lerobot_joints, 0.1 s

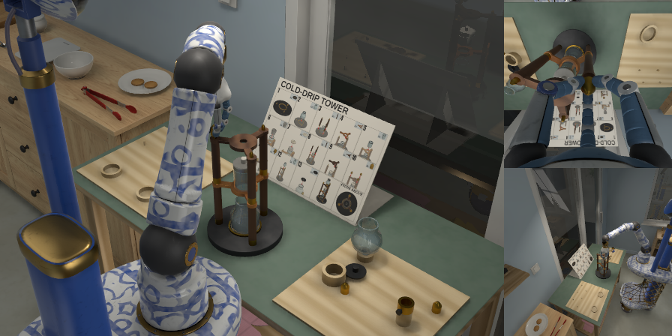R joints -17 26 26 86 -11 71 -15, 452 288 328, 0 0 -100, 50 87 0, 15, tips 0 -14 146, 13 8 146, -15 8 147. Torso joints 579. Base. Camera -554 -838 1256, 58 58 -57, 70 -72 -1
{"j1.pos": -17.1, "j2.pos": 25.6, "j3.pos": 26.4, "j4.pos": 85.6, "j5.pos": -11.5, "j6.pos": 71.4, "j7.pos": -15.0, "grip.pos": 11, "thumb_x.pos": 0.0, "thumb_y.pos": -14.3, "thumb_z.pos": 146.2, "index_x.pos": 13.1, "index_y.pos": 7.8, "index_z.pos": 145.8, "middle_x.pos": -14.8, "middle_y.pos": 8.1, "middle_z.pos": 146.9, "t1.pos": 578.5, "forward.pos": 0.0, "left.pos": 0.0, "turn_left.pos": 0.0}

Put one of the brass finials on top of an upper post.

{"j1.pos": -17.1, "j2.pos": 25.8, "j3.pos": 26.3, "j4.pos": 86.2, "j5.pos": -11.6, "j6.pos": 70.6, "j7.pos": -14.9, "grip.pos": 0, "thumb_x.pos": 0.0, "thumb_y.pos": -2.3, "thumb_z.pos": 140.1, "index_x.pos": -1.6, "index_y.pos": 0.0, "index_z.pos": 137.6, "middle_x.pos": 2.7, "middle_y.pos": -3.5, "middle_z.pos": 136.8, "t1.pos": 578.5, "forward.pos": 0.0, "left.pos": 0.0, "turn_left.pos": 0.0}
